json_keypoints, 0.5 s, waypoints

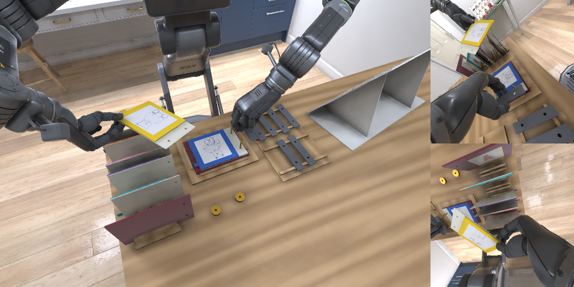R 468 -269 190, -62 71 -34, 22 -26 -94, 0, tips 15 40 124, 23 54 125, 8 53 125, -10 43 55, -22 42 51. L 465 52 72, 0 -2 -100, -10 99 -3, 20, tips 15 -30 124, 24 -64 125, 6 -65 125, -10 -40 61, -20 -37 57. Base. Camera 870 -165 556, -59 18 -79, 30 96 0
{"right": {"points": [542.1, -354.3, 230.8, 465.5, -266.8, 199.4, 469.9, -271.9, 180.6], "thumb": [15.2, 39.8, 124.3], "index": [23.5, 54.3, 125.2], "middle": [7.7, 53.1, 125.1], "ring": [-10.3, 43.0, 55.5], "little": [-22.1, 42.3, 50.6]}, "left": {"points": [464.9, 55.5, 192.2, 463.3, 72.1, 71.7, 467.4, 32.8, 72.7], "thumb": [14.7, -30.0, 123.9], "index": [24.1, -64.0, 125.2], "middle": [6.0, -65.0, 125.0], "ring": [-9.5, -40.0, 61.5], "little": [-19.7, -37.5, 56.7]}, "base": [0.0, 0.0, 0.000]}

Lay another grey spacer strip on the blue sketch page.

{"right": {"points": [541.8, -354.0, 231.8, 465.4, -266.8, 199.4, 470.0, -272.0, 180.6], "thumb": [17.8, 65.4, 112.8], "index": [21.3, 44.1, 121.0], "middle": [5.2, 41.3, 118.7], "ring": [-10.4, 43.2, 55.3], "little": [-21.7, 42.3, 50.5]}, "left": {"points": [464.6, 35.3, 185.8, 464.9, 43.1, 65.4, 468.1, 18.1, 66.4], "thumb": [15.9, -41.2, 120.8], "index": [23.2, -58.1, 123.8], "middle": [6.4, -61.0, 123.4], "ring": [-9.7, -40.3, 61.6], "little": [-19.2, -38.3, 56.1]}, "base": [0.2, 0.1, 0.001]}
